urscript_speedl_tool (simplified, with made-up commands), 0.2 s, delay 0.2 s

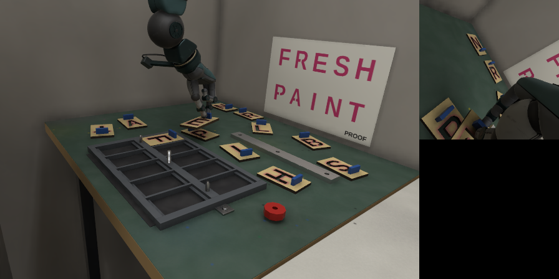R 2 217 759, 18 98 -6, 58 -5 81, 0, tips 15 39 124, 16 57 125, 7 44 63. Base. Camera 285, 2 36 93, 100 -5 0

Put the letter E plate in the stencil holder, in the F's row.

speedl(in_tool([-0.126, -0.179, 0.024, 0.02, -0.02, 0.45]), a=5)
rq_move(255)
set_thumb([0.000, 0.000, 0.000])
set_index([0.000, 0.000, 0.000])
set_middle([0.000, 0.000, 0.000])
set_base([0.000, 0.000, 0.00])
